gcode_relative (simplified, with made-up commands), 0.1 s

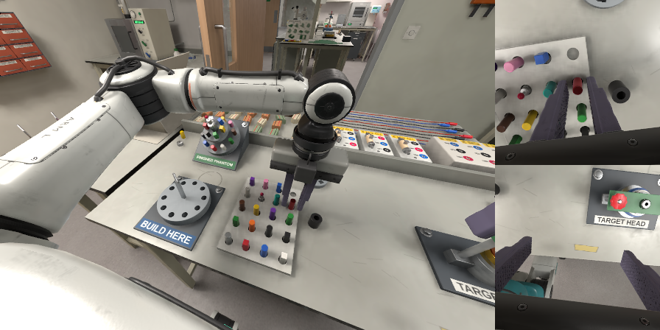R 334 -261 202, 0 0 -100, 0 -100 0, 128. L 409 12 36, 0 0 -100, 5 -100 0, 27. Base. Head 21 43. Camera 147 30 383, 68 27 -68, 36 -93 0

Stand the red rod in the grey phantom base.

T2 G91 G1 X0.0 Y0.0 Z0.0 A0.0 B0.0 C0.0 S7.0
